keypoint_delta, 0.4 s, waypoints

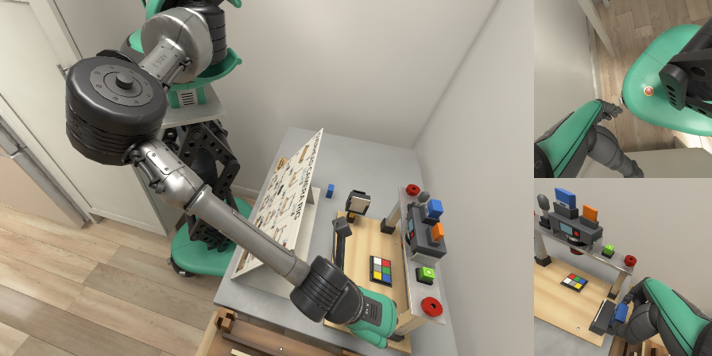R 196 512 150, 8 96 25, 95 1 -31, 15, tips 15 25 124, 15 67 125, 7 45 63, -10 43 56, -22 42 51. L -262 968 1019, -61 76 -20, -77 -64 -7, 96, tips 15 12 123, 21 -106 124, 4 -106 125, -13 -107 122, -28 -104 102. Base. Camera 1484, 2 72 70, 100 -3 0

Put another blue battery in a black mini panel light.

R499506500515501495487500505t502519495i503480494m500500500r500500500l501499501 L500500500t500500500i500500500m500500500
